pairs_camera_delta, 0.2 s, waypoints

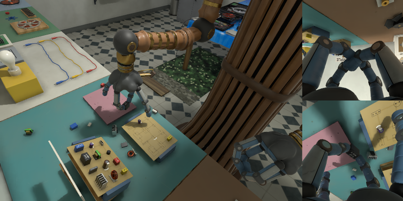R -111 12 771, -9 72 68, -48 57 -67, 26, tips 0 -22 178, 116 0 177, 0 24 178, -116 0 177. L 261 218 540, -79 54 29, 56 83 -1, 0, tips 0 -3 134, 8 6 151, -2 -6 152, -7 7 152. Base. Camera 652, 6 -71 -70

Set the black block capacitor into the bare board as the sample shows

R: position x=+15 y=+24 z=-22 rotation rx=+1.5 ry=-13.5 rz=-12.0 grip=-15 thumb thumb_x=+0 thumb_y=+6 thumb_z=-3 index index_x=+0 index_y=+0 index_z=+0 middle middle_x=+0 middle_y=-11 middle_z=-5 | L: position x=+0 y=-1 z=+0 rotation rx=+0.4 ry=-0.4 rz=-0.1 thumb thumb_x=+0 thumb_y=+11 thumb_z=+28 index index_x=-1 index_y=-8 index_z=-123 middle middle_x=+3 middle_y=-4 middle_z=-126 ring ring_x=-4 ring_y=-9 ring_z=-127 | base forward=+0 left=+0 turn_left=+0.0
